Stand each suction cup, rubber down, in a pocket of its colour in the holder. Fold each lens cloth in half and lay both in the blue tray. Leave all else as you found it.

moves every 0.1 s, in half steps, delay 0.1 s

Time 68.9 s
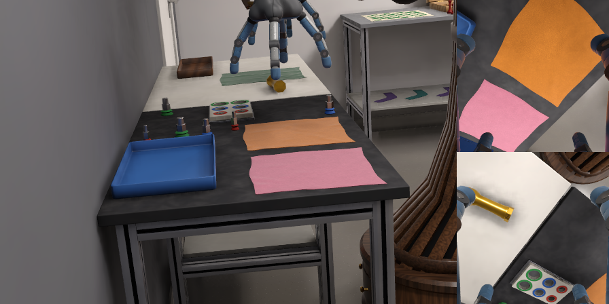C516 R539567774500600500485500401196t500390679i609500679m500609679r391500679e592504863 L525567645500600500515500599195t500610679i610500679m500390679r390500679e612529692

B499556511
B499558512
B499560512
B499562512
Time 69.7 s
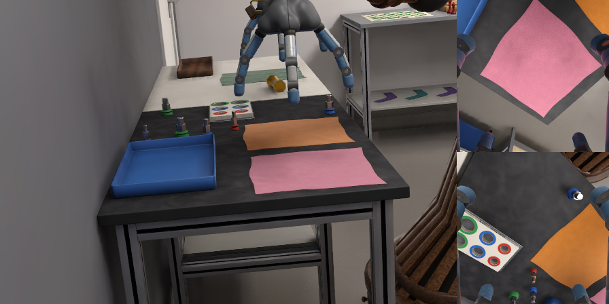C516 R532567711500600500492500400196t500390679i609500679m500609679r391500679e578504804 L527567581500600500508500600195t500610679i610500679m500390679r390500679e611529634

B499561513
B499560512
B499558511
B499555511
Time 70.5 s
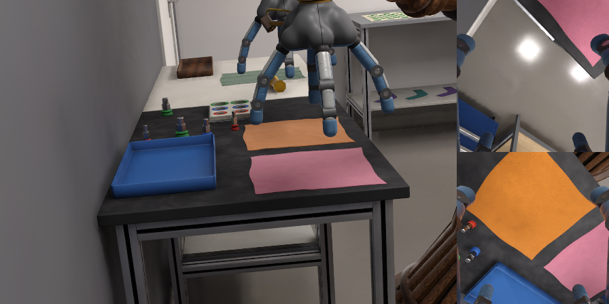C516 R529567653500600500499500400196t500390679i609500679m500609679r391500679e569504749 L534567524500600500501500600195t500610679i610500679m500390679r390500679e614529583

B499536507
B499532506
B500527505
B500521505
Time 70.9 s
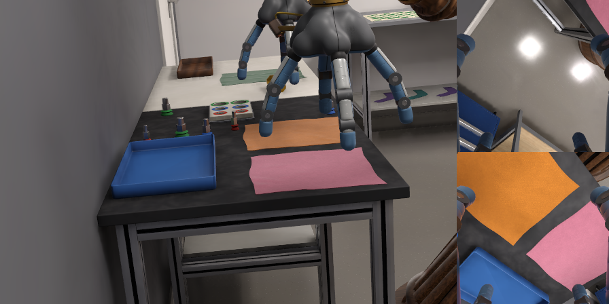C516 R529567636500600500501500400196t500390679i609500679m500609679r391500679e568504733 L537567507500600500499500600195t500610679i610500679m500390679r390500679e615529567

B500516504
B500511502
hold
hold
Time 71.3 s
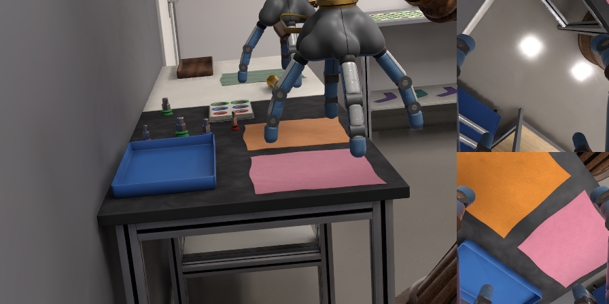C516 R529567630500600500502500400196t500390679i609500679m500609679r391500679e567504728 L538567501500600500498500600195t500610679i610500679m500390679r390500679e616529562

hold
hold
hold
hold
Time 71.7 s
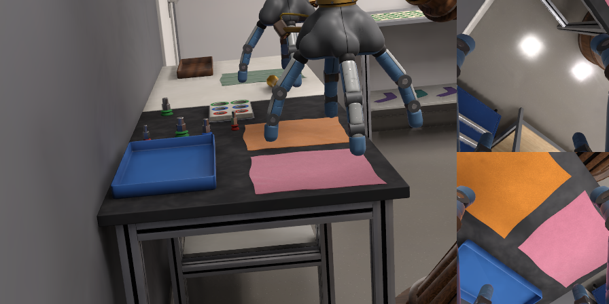C516 R529567631500600500502500400196t500390679i609500679m500609679r391500679e567504728 L538567502500600500498500600195t500610679i610500679m500390679r390500679e616529562

hold
hold
hold
R487498513500504500500t500501500i499500500m500499500r501500500
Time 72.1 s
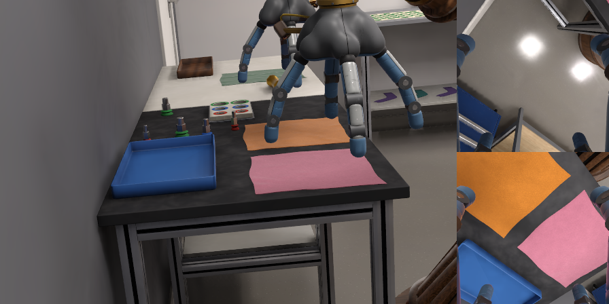C516 R529567631500600500502500400196t500390679i609500679m500609679r391500679e567504728 L538567501500600500498500600195t500610679i610500679m500390679r390500679e616529562

R468498524500510500500t500507500i494500500m500494500r506500500
R447498536500520500500t500512500i488500500m500488500r512500500
R433496545500528500500t500511500i489500500m500489500r511500500
R424496551500532500500t500508500i489500500m500489500r511500500
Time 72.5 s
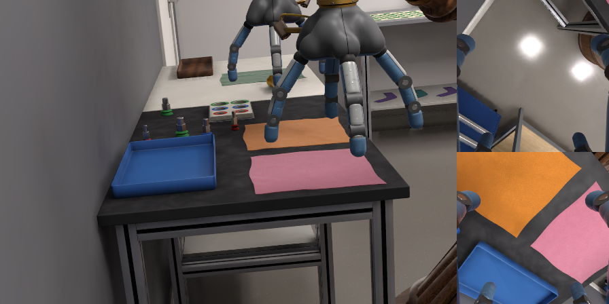C516 R518567638501600500487500401177t500402679i598500679m500598679r402500679e567503729 L538567501500600500498500600195t500610679i610500679m500390679r390500679e616529562

R420496554500534502500t500505500i489500500m500489500r511500500
R420496554500536502500t500505500i489500500m500489500r511500500
R420496554500536502500t500506500i489500500m500489500r511500500e484484505
R418496554500536502500t500507500i489500500m500489500r511500500e480480505
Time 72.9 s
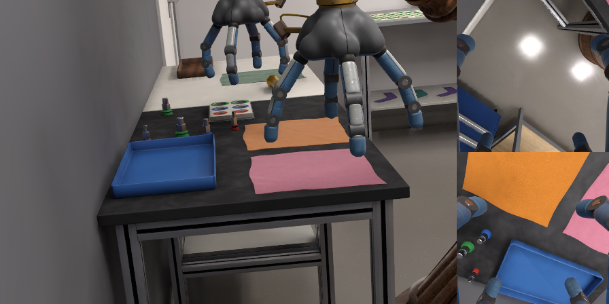C516 R500567650501600500461501408157t500409679i585500679m500585679r415500679e564501731 L538567501500600500498500600195t500610679i610500679m500390679r390500679e616529562

R418496554500536502500t500508500i489500500m500489500r511500500e478482498
R420496552500536502500t500508500i489500500m500489500r511500500e476482496
R420496554500536504500t500509500i489500500m500489500r511500500e472478494
R420496554500536504500t500509500i488500500m500488500r512500500
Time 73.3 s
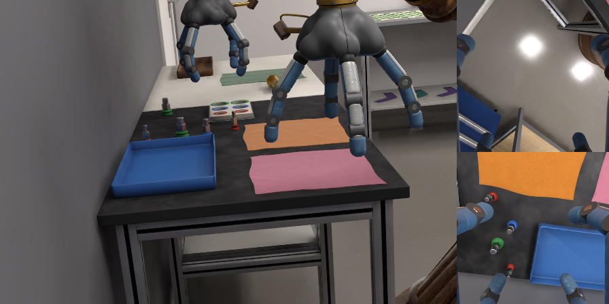C516 R481566661501600500437500423133t500420679i572500679m500572679r428500679e559497730 L538567501500600500498500600195t500610679i610500679m500390679r390500679e616529562

R420496552500536502500t500509500i488500500m500488500r512500500
R422496550502534502500t500509500i488500500m500488500r512500500
R428496547502530502500t500511500i488500500m500488500r512500500
R445496538500522504500t500512500i487500500m500487500r513500500
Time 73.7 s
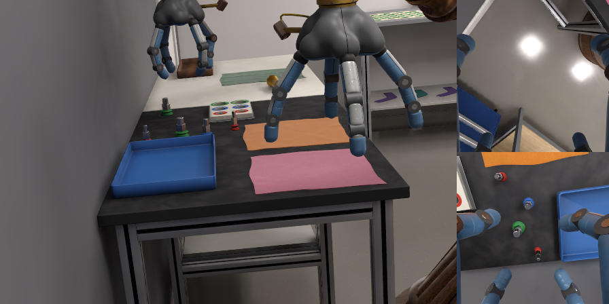C516 R463566672501600500419501442106t500432679i558500679m500558679r442500679e552490727 L538567501500600500498500600195t500610679i610500679m500390679r390500679e616529562

R462496525500512504500t500512500i487500500m500487500r513500500
R483496513t500513500i487500500m500487500r513500500
R498496504500502502500t500513499i494500499m500494499r506500499
Rt500513499i494500499m500494499r506500499
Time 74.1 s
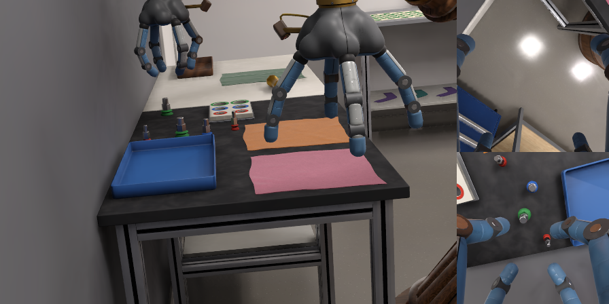C516 R458566676500600499415500447076t500448679i543500679m500543679r457500679e550488726 L538567501500600500498500600195t500610679i610500679m500390679r390500679e616529562

Rt500509500i499500500m500498500r502500500
Rt500505498i489500497m500489497r511500497
Rt500501500i498500500m500499500r502500500
R504498502t500501500i498500500m500498500r502500500
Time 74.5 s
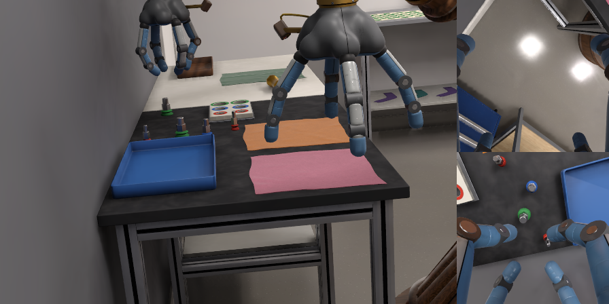C516 R458566676500600500415500447060t500457678i536500677m500536677r464500677e550489726 L538567501500600500498500600195t500610679i610500679m500390679r390500679e616529562

Rt500510497i489500495m500488495r511500495
Rt500500501i502500501m500502501r498500501
Rt500501500i499500500m500499500r500500501
Rt500498502i508500503m500508503r492500503
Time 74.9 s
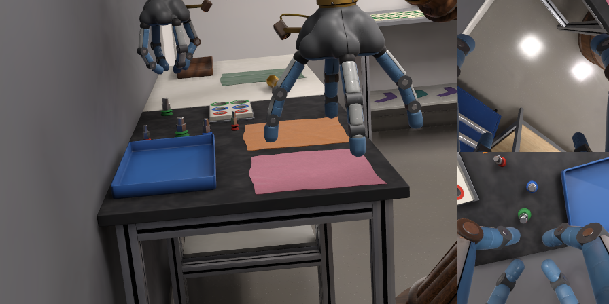C516 R458566676500600500415500447056t500460678i535500677m500535677r465500678e550489726 L538567501500600500498500600195t500610679i610500679m500390679r390500679e616529562

hold
R502502500m500504501 L502502500
R502514502e492506499 L502514500e494514498
R504528502e492524499 L502530502e494532498
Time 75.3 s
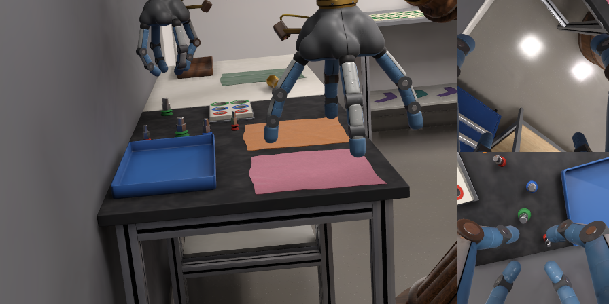C516 R458567676500600500415500447059t500461679i539500679m500539679r461500679e550489726 L538568501500600500498500600195t500610679i610500679m500390679r390500679e616530562

R504542502e494538496 L502542502e496542498
R502550500e497540492 L502550500e498542500
R502546500e495538492 L502544500e498540500
R502538500e496538494 L502538502e496538498
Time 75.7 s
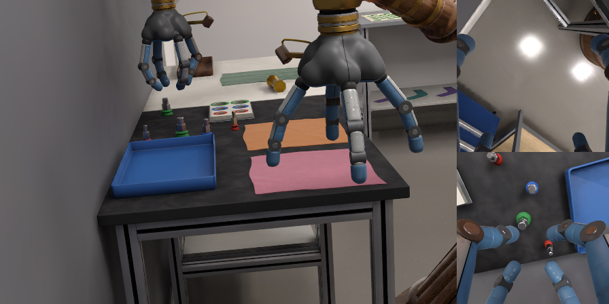C516 R458578676500600500415500447059t500461679i539500679m500539679r461500679e550499726 L538579501500600500498500600195t500610679i610500679m500390679r390500679e616540562

R502536502e496536494 L502538500e496538498
R504536502e494536496 L504538500e496538498
R504536500e494536496 L502536502e496538498
R502532500e494534496 L502532502e494538498
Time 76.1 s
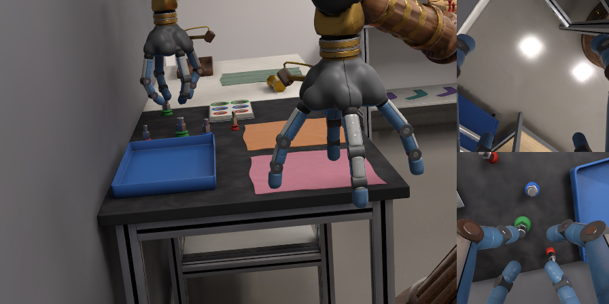C516 R458586676500600500415500447059t500461679i539500679m500539679r461500679e550508726 L538588501500600500498500600195t500610679i610500679m500390679r390500679e616548562

R502522502e494530498 L502520500e490534497
R502506502 Le492518497
hold
hold
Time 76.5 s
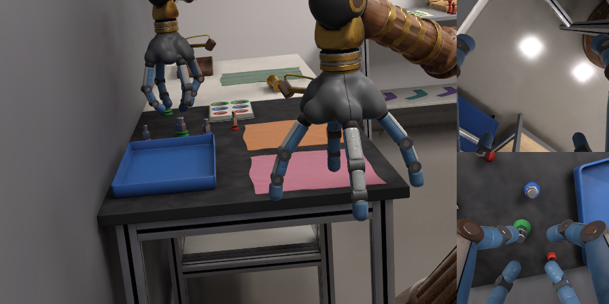C516 R458589676500600500415500447059t500461679i539500679m500539679r461500679e550512727 L538590501500600500498500600195t500610679i610500679m500390679r390500679e616553562

hold
hold
R505510510t500504500i497500500m500497500r504500500
R509520521t500505500i496500500m500496500r505500500
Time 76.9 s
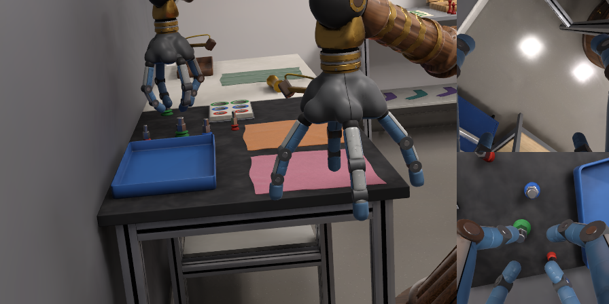C516 R458590677500600500415500447058t500461679i539500679m500539679r461500679e550512727 L538591501500600500498500600195t500610679i610500679m500390679r390500679e616553562

R510528525t500505500i496500500m500496500
R510530525t500505500i496500500m500495500r505500500
R507536517t500505500i496500500m500495500r505500500
R504540506t500505500i496500500m500495500r505500500
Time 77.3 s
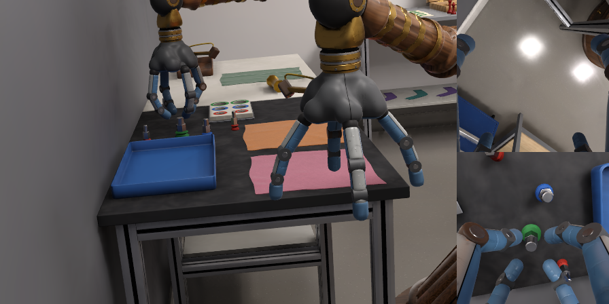C516 R460597681500600499415500447046t500468679i534500679m500533679r467500679e553515728 L538590501500600500498500600195t500610679i610500679m500390679r390500679e616553562

R504536500t500505500i495500500m500495500r505500500
R502530500t500505500i495500500m500495500r505500500
R502516502t500505500i495500500m500495500r505500500
Rt500505500i495500500m500495500r505500500
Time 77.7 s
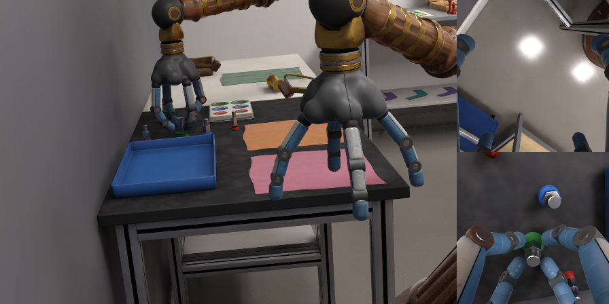C516 R460604681500600499415500447034t500475679i529500679m500528679r473500679e553516726 L538591501500600500498500600195t500610679i610500679m500390679r390500679e616553562

Rt500505500i495500500m500495500r505500500
Rt500505500i495500500m500495500r505500500
Rt500505500i495500500m500495500r506500500
Rt500505500i495500500m500495500r506500500
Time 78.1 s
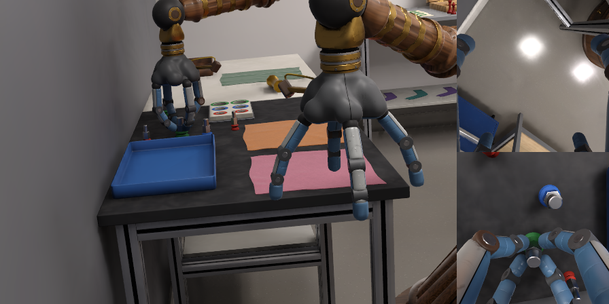C516 R460604682500600500415500447023t500480679i523500679m500523679r479500679e553516726 L538590501500600500498500600195t500610679i610500679m500390679r390500679e616553562

Rt500500499i495500500m500500499r501500500
Rt500503498i497500498m500495497r504500497
Rt500507496i492500495m500490494r510500494
R502500500t500511495i488500493m500485493r515500492
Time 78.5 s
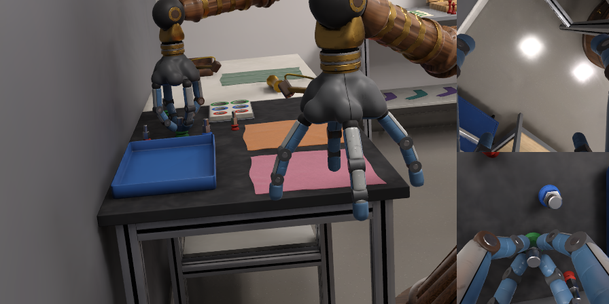C516 R460604682500600500415500447022t500481679i521500679m500522679r480500679e553516726 L538591501500600500498500600195t500610679i610500679m500390679r390500679e616553562

Rt500508497i490500495m500488495r512500495
Rt500507497
hold
Rt500507496m499489495r511499494
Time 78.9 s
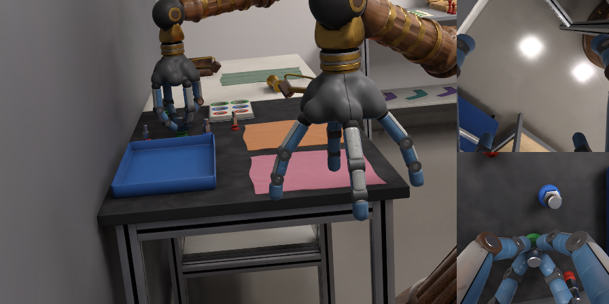C516 R460604682500600500415500447019t500482679i520500678m501520679r481500679e553516726 L538590501500600500498500600195t500610679i610500679m500390679r390500679e616553562

hold
hold
R504480500
R506460506
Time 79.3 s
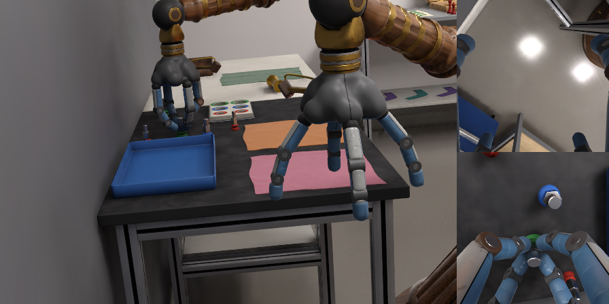C516 R460603681500600500415500447018t500483678i520500678m501520679r482500679e554516726 L538591501500600500498500600195t500610679i610500679m500390679r390500679e616553562

R520454532500498500500e511494537
R536460561500496500500t500507496i490501494m498489494r511499494e530504556
R546474582500494500500t500508496i488501494m498487494r513499493e544512561
R552490588500492498500t500509495i487501493m499486493r514499492e552516558 L502498502
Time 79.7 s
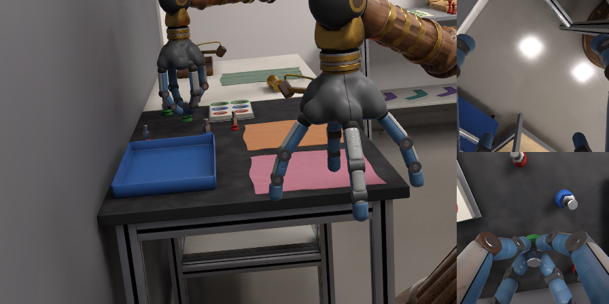C516 R466594693499600500417499445017t500483678i519500678m500520678r482500679e561518738 L538591501500600500498500600195t500610679i610500679m500390679r390500679e616553562

R552496588500490498500e554516554
R552498588500490498500e554514552
R554500590500490498500e557510548
R554500590500490498500e557508546
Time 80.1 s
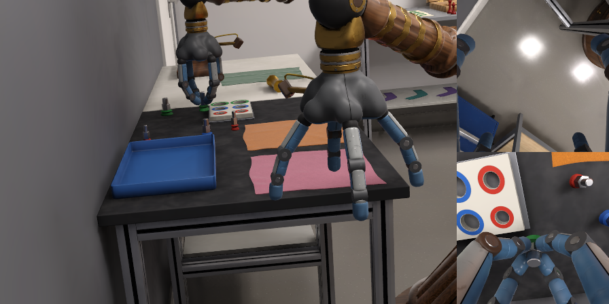C516 R477594712499600500421499439017t500483678i519500678m500519678r482500678e576522751 L538591501500600500498500600195t500610679i610500679m500390679r390500679e616553562

R552500588500490498500e555504544
R552500588500490498500
R552498588502490498500
R552500586502490498500
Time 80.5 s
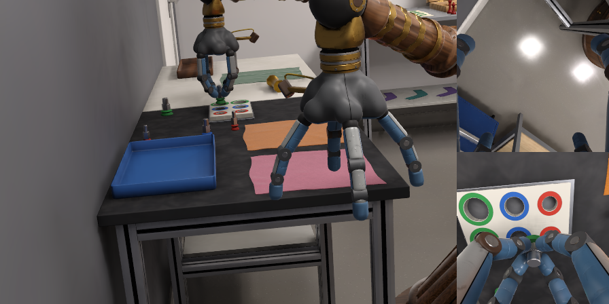C516 R489594732499600500426499432017t500483678i519500678m500519678r482500678e590524760 L538590502500600500498500600195t500610679i610500679m500390679r390500679e616553562

R550500584500490498500
R546502580500492498500e546494533
R534508559500494498500e530492524
R522512534500496498500
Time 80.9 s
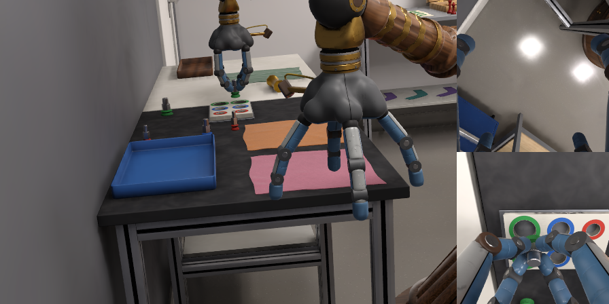C516 R498595749500600499431499428017t500483678i519500678m500519678r482500678e601524767 L538590502500600500498500600195t500610679i610500679m500390679r390500679e616553562

R511508515
hold
hold
hold
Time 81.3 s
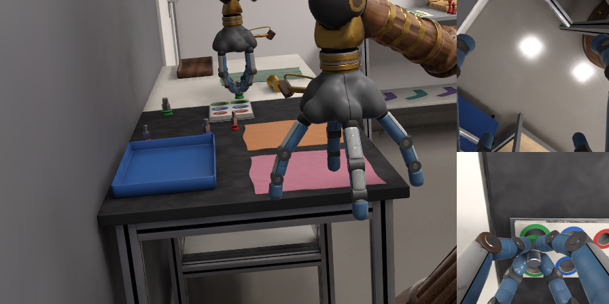C516 R499597751500600500431500427017t500483678i519500678m500519678r482500678e602524767 L538591502500600500498500600195t500610679i610500679m500390679r390500679e616553562

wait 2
R502496498
R502496496
hold
Ri489501494m498487492r514499492
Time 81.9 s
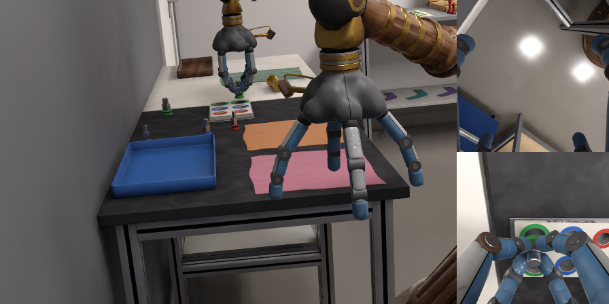C516 R499596751500600500431500427017t500483678i519500678m500519678r482500678e602524767 L538590502500600500498500600195t500610679i610500679m500390679r390500679e616553562

hold
hold
R502506496
R502514494
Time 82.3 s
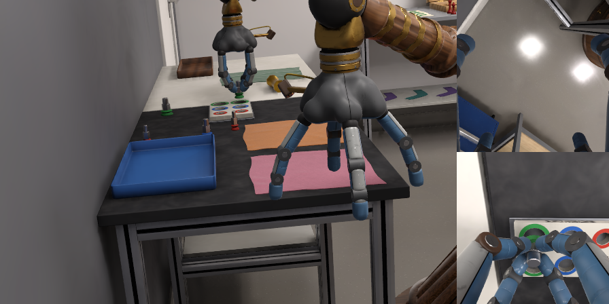C516 R499597751500600500431500427017t500483678i519500677m500519678r482500678e602524767 L538590502500600500498500600195t500610679i610500679m500390679r390500679e616553562

R502518496
R502518498
R502518498
R502516498t500502499i494502497m504494498r503501499
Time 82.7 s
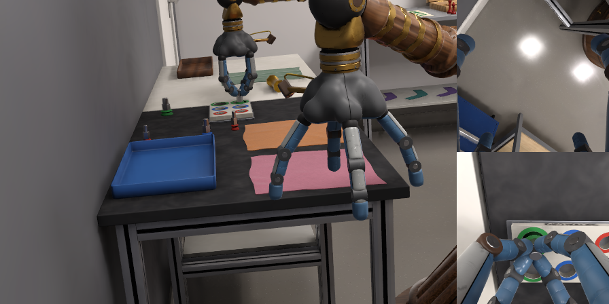C516 R499600750500600500431500427009t500487676i517498676m496516676r488499675e602525766 L538590502500600500498500600195t500610679i610500679m500390679r390500679e616553562

R502518496t500503499i493504497m506493497r505502498
Rt500501500i496503499m505496499r502502500
Rt500501500i497503499
R504512496t500502499i496503499m505495498r505500497
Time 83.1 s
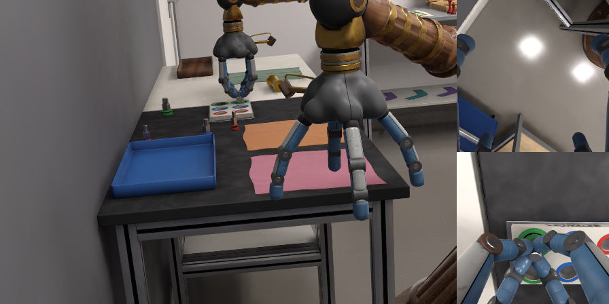C516 R499601750500600500431500427011t500486677i516497676m495517677r485500677e602525765 L538591501500600500498500600195t500610679i610500679m500390679r390500679e615553562

Rt500503498i496503498m504492496r508500495
R506508498i497502499m503493496r507500496
R506502498t500501500i499500500m501497499r503500499
R506498498t500499500i501500500m500501500r499500500
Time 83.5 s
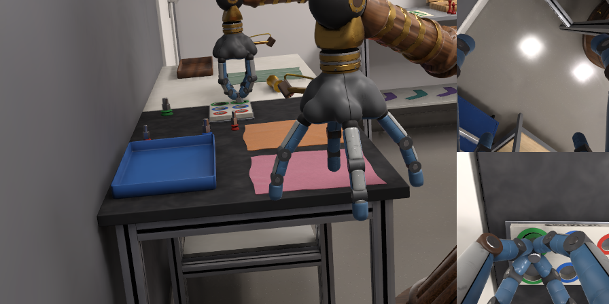C516 R499602750500600500431500427012t500486676i516498676m496518677r484500677e602525765 L538591501500600500498500600195t500610679i610500679m500390679r390500679e616553562

R504496498t500498500i502500500m500502500r498500500
R504494498t500497500i503500500m500502500r497500500
R504486500t500496500i503500500m500503500r497500500
R502474500t500492501i507500501m501506500r493500501
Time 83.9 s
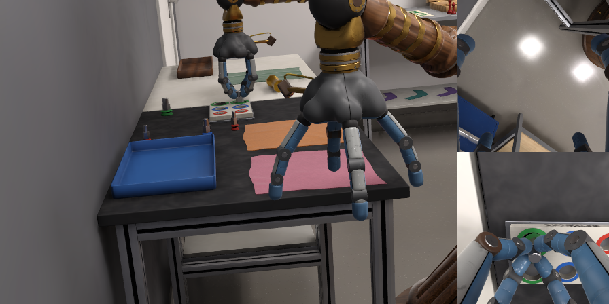C516 R499601750500600500431500427017t500484677i518498676m496520678r482500677e602525766 L538590502500600500498500600195t500610679i610500679m500390679r390500679e616553562

R502462500t500486502i514501502m502512501r487500501
R496456498t500487502i513502502m503511501r488500501
R468464498i508502502r491500501
R438476497t500496500e432466503
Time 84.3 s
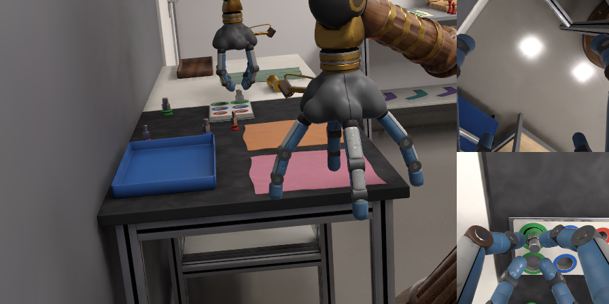C516 R498593750500600500431500427042t500469679i531499678m498531678r470500678e599522767 L538590502500600500498500600195t500610679i610500679m500390679r390500679e616553562

R416488500500500502500m501501501e416462496
R404494499500500506500t500499500m501500500e413462486
R402496499502500506500m501500500e413462478
R404494499501500508500e412462473
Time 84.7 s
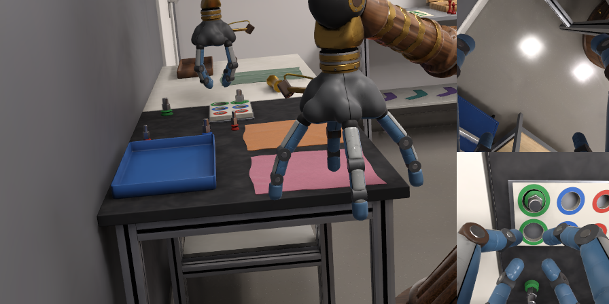C516 R478591750499600499431499427046t500467679i532500679m500533679r468500679e580513765 L537590502500600500498500600195t500610679i610500679m500390679r390500679e616553562

R404496499501500508500i501500500
R404498499501500508500
R404500499501500508500
R412504500501500508500
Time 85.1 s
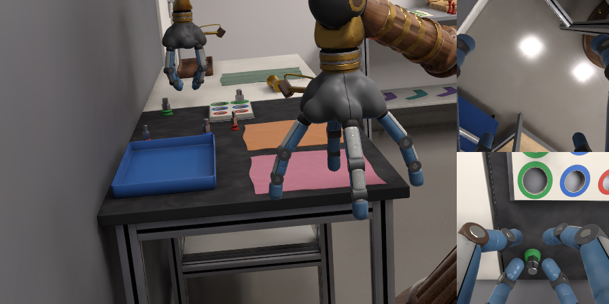C516 R456591750496600499431497427047t500467679i533500679m500533679r467500679e560504755 L538590502500600500498500600195t500610679i610500679m500390679r390500679e616553562

R438512499501500508500
R468518500
R490510501
R502502502502500504500
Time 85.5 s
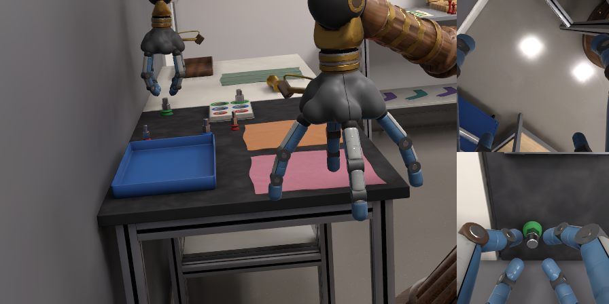C516 R443594750493600499432495427047t500467679i533500679m500533679r467500679e551500747 L538591501500600500498500600195t500610679i610500679m500390679r390500679e616553562

hold
hold
R504510498t500502500i498500500m500497500r502500500
R504522498t500505500i495500500m500495500r505500500
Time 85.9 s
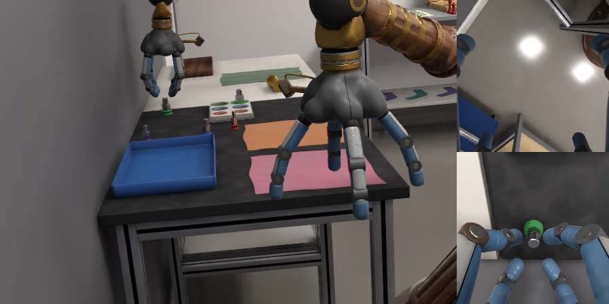C516 R444594750491600500432494427046t500467679i533500679m500533679r467500679e552501748 L538590502500600500498500600195t500610679i610500679m500390679r390500679e616553562

R504530498
R504530498t500505500i495500500m500495500r505500500
R504528498t500505500i495500500m500495500r505500500
R504522498t500505500i495500500m500495500r505500500
